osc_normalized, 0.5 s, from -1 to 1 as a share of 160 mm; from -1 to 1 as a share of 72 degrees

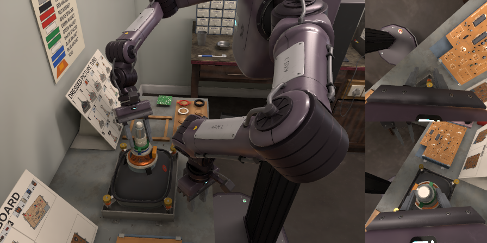R 426 91 223, -24 49 -84, 90 44 0, 50. L 254 283 159, 0 -1 -100, 75 66 0, 38. Base. Camera 322 775 834, -3 -79 -61, -100 3 2

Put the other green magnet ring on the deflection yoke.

[0.003, -0.001, 0.001, 0.000, 0.000, 0.000, -0.19, 0.000, -0.002, 0.001, 0.000, 0.000, 0.000, 0.31, 0.000, 0.000, 0.000]
